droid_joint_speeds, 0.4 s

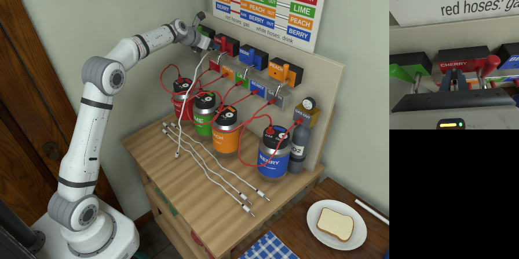R joints -4 35 64 -36 33 -134, 866 -12 413, 78 -26 -57, -32 -95 -1, 14. Torso joints 491. Base. Camera -83 -614 966, 57 47 -67, 56 -82 -9

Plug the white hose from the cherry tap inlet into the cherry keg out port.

[-0.01, -0.04, 0.04, -0.01, 0.00, 0.02, 0.71, 0.000, 0.000, 0.000, 0.000]
